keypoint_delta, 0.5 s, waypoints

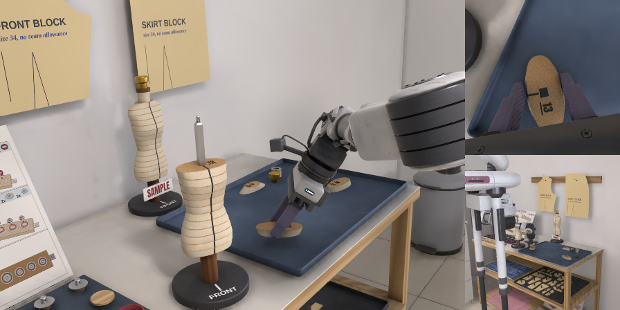R 65 409 840, -54 84 5, 9 0 100, 45. Base. Camera 1213, -2 30 95, 100 5 0

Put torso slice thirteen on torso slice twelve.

R466300486523499464484499453 B500500500
